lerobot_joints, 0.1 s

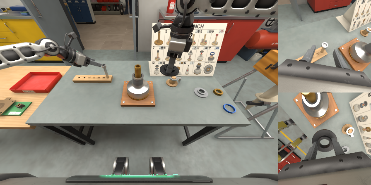R joints 113 33 -105 94 -71 87 -12, 461 -134 233, 0 0 -100, 94 -34 0, 46. L joints 89 59 -98 87 -73 35 -22, 599 254 167, 57 -48 -67, -65 -76 0, 58. Torso joints 381. Base. Head 0 50. Camera 117 0 469, 64 0 -77, 0 -100 0
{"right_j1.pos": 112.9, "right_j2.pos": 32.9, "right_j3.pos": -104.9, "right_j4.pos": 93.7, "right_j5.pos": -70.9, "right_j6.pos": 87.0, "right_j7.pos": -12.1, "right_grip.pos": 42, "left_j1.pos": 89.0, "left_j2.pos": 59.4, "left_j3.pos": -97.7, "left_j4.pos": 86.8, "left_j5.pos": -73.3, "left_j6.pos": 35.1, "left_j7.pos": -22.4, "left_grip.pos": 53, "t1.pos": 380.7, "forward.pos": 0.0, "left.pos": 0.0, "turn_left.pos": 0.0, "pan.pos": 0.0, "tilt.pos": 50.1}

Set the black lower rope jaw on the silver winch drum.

{"right_j1.pos": 112.4, "right_j2.pos": 23.5, "right_j3.pos": -102.6, "right_j4.pos": 85.3, "right_j5.pos": -69.3, "right_j6.pos": 88.4, "right_j7.pos": -10.6, "right_grip.pos": 33, "left_j1.pos": 89.0, "left_j2.pos": 59.4, "left_j3.pos": -97.6, "left_j4.pos": 86.8, "left_j5.pos": -73.2, "left_j6.pos": 35.1, "left_j7.pos": -22.6, "left_grip.pos": 53, "t1.pos": 380.6, "forward.pos": 0.0, "left.pos": 0.1, "turn_left.pos": 0.0, "pan.pos": 0.0, "tilt.pos": 50.0}
